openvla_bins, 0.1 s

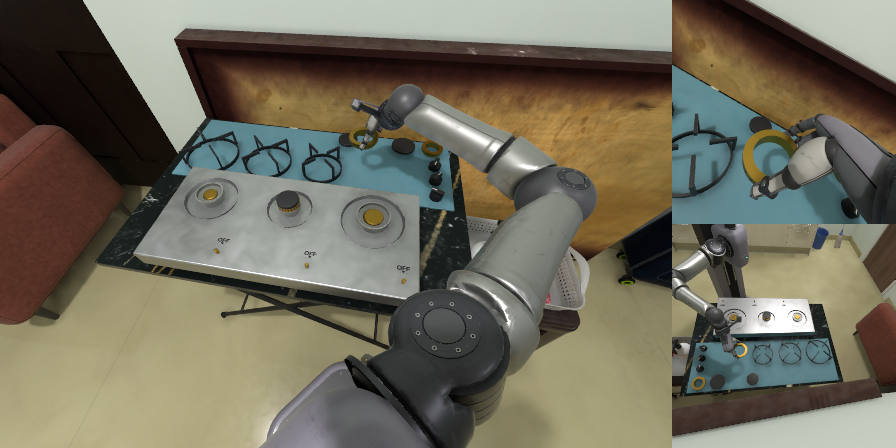R 78 -236 705, -39 44 81, 23 -80 55, 50, tips 12 -4 105, 13 79 105, 5 38 53, -8 36 47. Base. Head -40 55. Camera 1294, 0 -57 -82

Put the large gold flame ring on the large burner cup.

129 141 119 130 121 118 112 128 128 128 128 128 128 128 128 128 128 128 128 128 128 128 128 128
